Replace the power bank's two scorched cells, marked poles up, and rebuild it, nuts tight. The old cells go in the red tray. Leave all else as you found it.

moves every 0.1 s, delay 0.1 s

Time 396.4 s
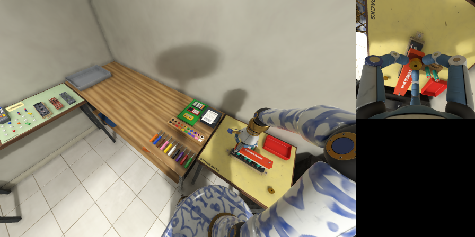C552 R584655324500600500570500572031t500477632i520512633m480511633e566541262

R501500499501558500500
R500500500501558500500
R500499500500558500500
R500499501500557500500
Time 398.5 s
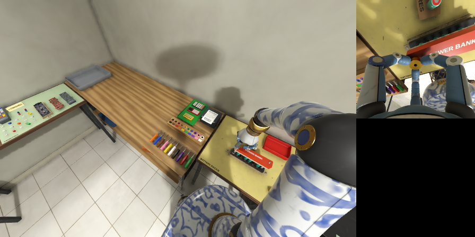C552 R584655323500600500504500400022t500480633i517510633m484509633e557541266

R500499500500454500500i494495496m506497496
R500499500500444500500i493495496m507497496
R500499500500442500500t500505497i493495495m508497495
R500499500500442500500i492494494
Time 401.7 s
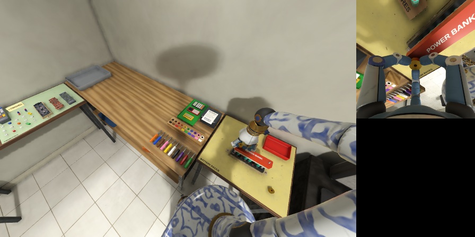C552 R584655323500600500468500405020t500481632i516508632m485509632e593550254

R500498500
R500496500t500504498m505497497
R500496500
R500496499
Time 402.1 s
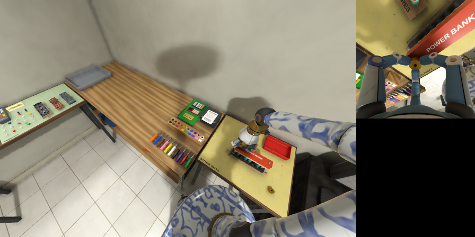C552 R584654323500600500468500405021t500480632i516508632m485508632e593550254

R500495500
R499495500
hold
hold
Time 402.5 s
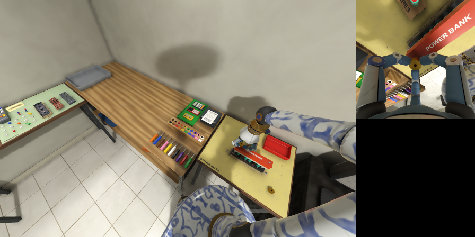C552 R584653323500600500468500405021t500480632i516508632m485508632e592549253

hold
R500496500500508500500
R500492500500518500500
R499489501500530500500
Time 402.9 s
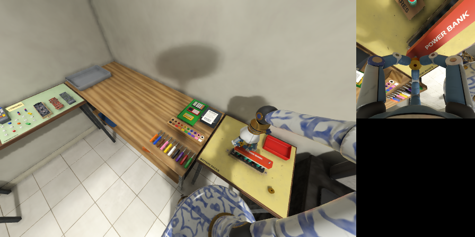C552 R583652323500600500464500407021t500480632i516508632m485508632e591549253

R497488502500539500500t500505497i493496496m506497496
R495488503500545500500t500506497i492495495m507496496
R493490504500548500500i491495495m508496495
R490493505500549500500
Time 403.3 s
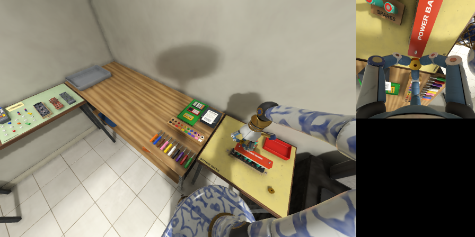C552 R582647324500600500422500438020t500481632i516508632m485508632e584545253

R488496506500549500500
R486497507500548500500
R485499508500548500500
R485500509500548500500
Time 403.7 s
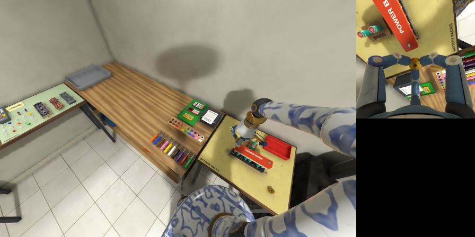C552 R577645327500600500401500512020t500481632i516508632m485508632e576542256

R485500508500549501500
R486501507500549501500
R487503507500549500500
R488506507500549500500
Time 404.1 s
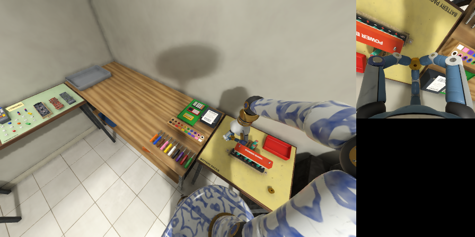C552 R571645330500600500426500567020t500481632i516508632m485508632e570541260

R488509506501547500500
R489518506501538500500
R489528506500526500500
R492541505500514500500e508515524
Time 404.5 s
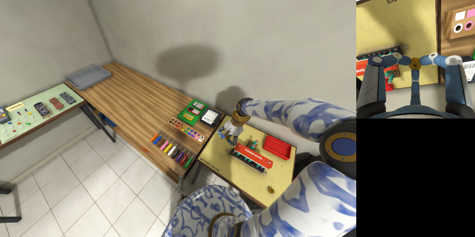C552 R566650333500600500482500598020t500481632i516508632m485508632e567542265

R496548502
R499550500
R499548500
R499538500
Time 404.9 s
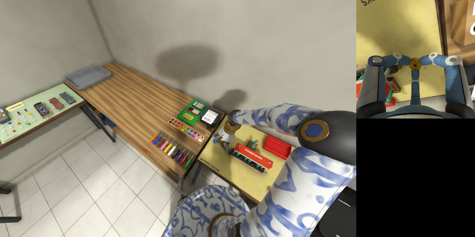C552 R564671334500600500494500600020t500481632i516508632m485508632e570550276

R500527499
R500516499
R500509500
R500503500t500504498i495495496m505497497
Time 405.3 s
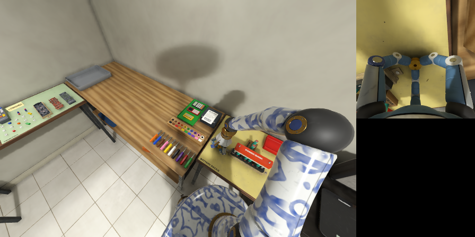C552 R564682334500600500494500600020t500481632i516508632m485508632e571556283

hold
hold
hold
R500500500t500503498i495497497m504498498
Rt500501499i498499499m501499499
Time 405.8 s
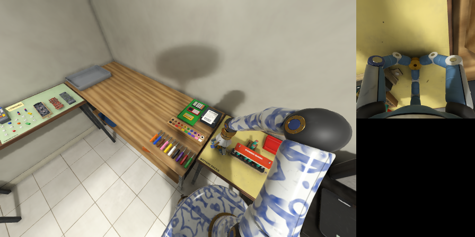C552 R564682334500600500494500600021t500481632i517508632m485508632e571556283

Rt500499500i501500500m499500500
R500498500t500499500i501501500m499501500
R500493500t500498500i502501500m499501500
R500485500500501500500t500498500i502501500m498501500
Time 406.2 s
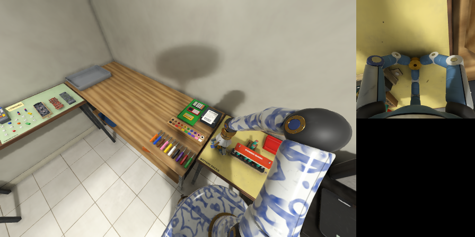C552 R564682334500600500494500600024t500479633i518509633m484509632e571556283

R501475500500504500500t500495500i505503500m495503500
R501466499500509500500t500490500i509506500m490506500
R502456499500513500500t500488505i513508506m486508507
R506451496500516500500t500486511i514509511m485509512
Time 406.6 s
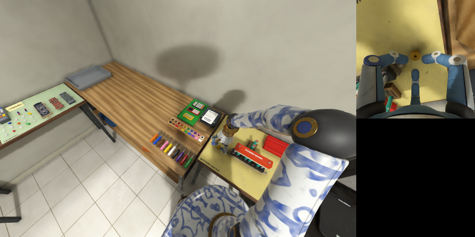C552 R564673334500600500500500600035t500473633i523512633m479512632e570551277

R517454491500518501500
R528461485500520501500t500495505
R539475479499519500500m499501501
R545488476499518500500
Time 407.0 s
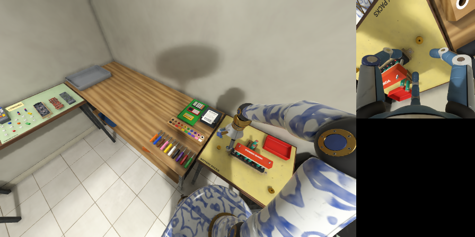C552 R571654330500600501526499597066t500460643i536520643m464520644e566542265

R548496475499517500500i499500500
R547498475500515500500t500499500
R542500477500513500500
R535501480500511500500
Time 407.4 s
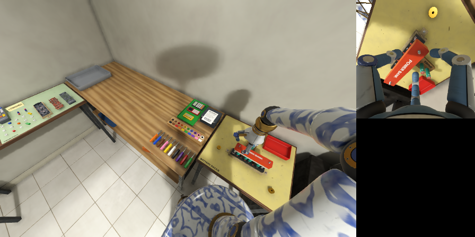C552 R590651320500600500548500588066t500459643i536521644m464521644e569540258

R523503487499508499500
R512505494499505499500
R504504498
R501502499500501500500
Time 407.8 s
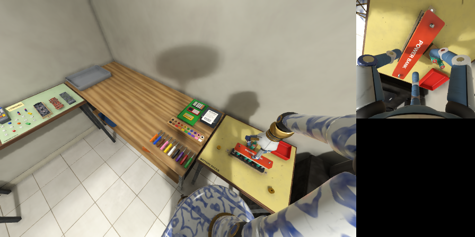C552 R600652315500600500559500581067t500459644i536521644m464521644e571540256

hold
hold
hold
R500504499
R500509498500501500500
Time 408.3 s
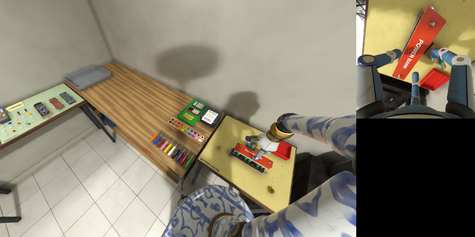C552 R601652314500600500560500580067t500459644i536521644m464521644e572541256

R500513499
R500514500
R500512500
R500508500
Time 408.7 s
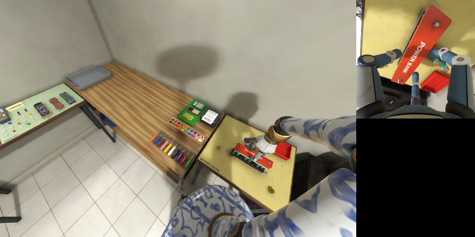C552 R601657314500600500560500580067t500459644i536521644m464521644e573542258

hold
R500501500
hold
hold
R500501500t500502498i497499497m502499497
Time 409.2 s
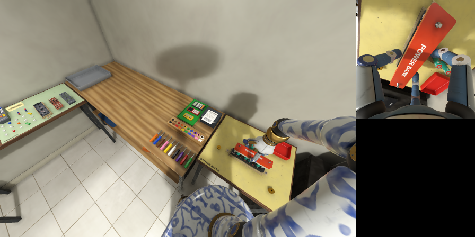C552 R601659314500600500560500580067t500459644i536521644m464521644e574543259

R500503500t500506493i493496490m507496490
R500504500t500511490i492495492m508496492
R500504500t500508497i497498500m503498500
Rt500504501i495497502m505497502
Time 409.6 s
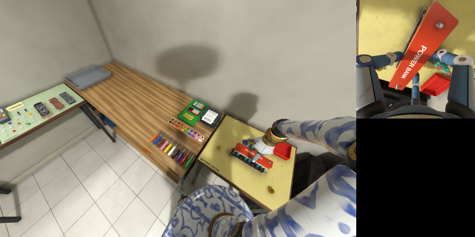C552 R601660314500600500560500580054t500464638i530517636m470518636e575543260

R500501499t500506501i491494499m509493499
hold
Rt500508497i493494496m507493496
Rt500509496m505494496
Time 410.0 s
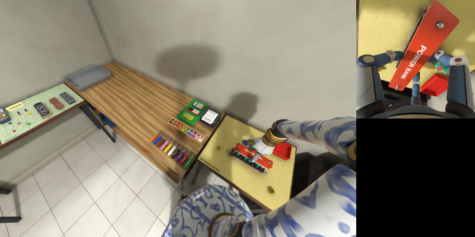C552 R601661314500600500560500580048t500465639i525516638m474517638e575543260

Rt500509495i496495496
R500500500i497494497m504493497
hold
R500498500
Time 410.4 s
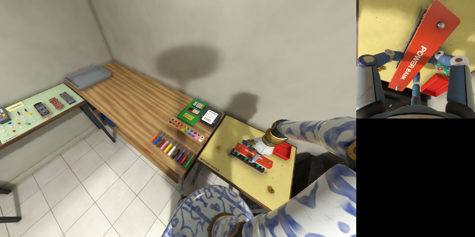C552 R601661314500600500560500580047t500465638i524516636m475517637e575543260

R500493500
R500487500
R500479500t500508498i498494498m503492497
R499474502500499500500
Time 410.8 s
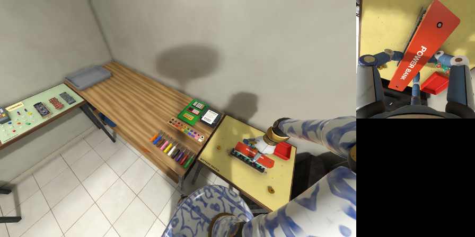C552 R601658314500600500560500580047t500465637i524516636m475516637e574542259

R496473513500493500500
R492478527500487500500
R488488540500485500500
R485497547500484500500i499494498m502493497e512514525
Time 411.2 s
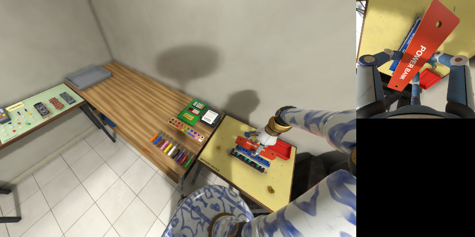C552 R598648321500600500550500587047t500464638i524515636m475515636e571541257

R483502551500484500500
R484505550500483500500
R485514546501481500500
R487526540501480500500
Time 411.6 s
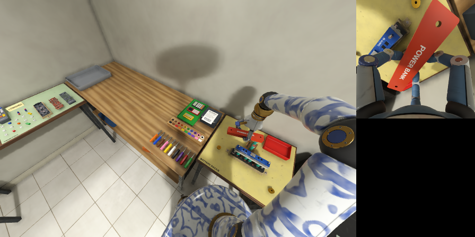C552 R591649342500600499528501596047t500464638i525515636m474515636e576548270

R491539528501480500500i500494499m501493498
R495547516501481499500
R498550507501483499500
R500548502501486500500
